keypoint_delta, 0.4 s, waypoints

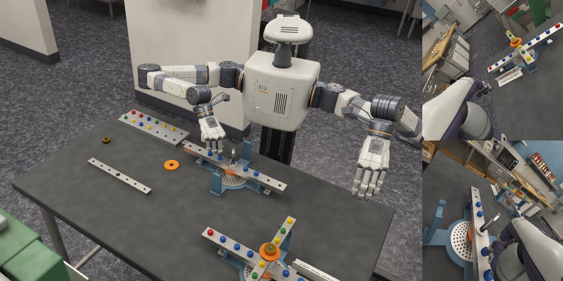R 42 887 1073, 8 98 -16, 44 -18 -88, 0, tips 21 43 81, 18 44 123, 6 44 74, -10 40 66, -22 38 60. L 441 758 797, 0 100 0, 41 0 91, 96, tips 15 12 123, 21 -106 124, 4 -106 125, -13 -107 122, -28 -104 102. Base. Camera 971, 1 61 79, 100 -2 0

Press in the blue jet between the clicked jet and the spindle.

R497529502501500500501500500t500501500i500502500m500500500r500500500l500500500 L500501500 B500500500
